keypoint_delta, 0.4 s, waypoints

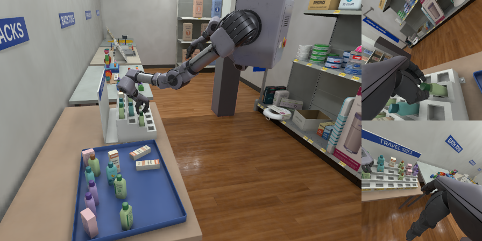R 104 274 1467, 0 100 0, -86 0 50, 96, tips 15 -12 123, 26 105 124, 5 106 125, -16 106 122, -40 102 103. L -222 562 1245, -14 98 16, -73 1 -69, 24, tips 14 -27 125, 22 -65 125, 5 -66 126, -12 -43 56, -28 -40 51. Base. Camera 742, 1 44 90, 100 -3 0

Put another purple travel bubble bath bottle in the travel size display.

R500500500 L495472463489500481500500510t500507500i501492500m500492500r500503509l500502507 B500500500
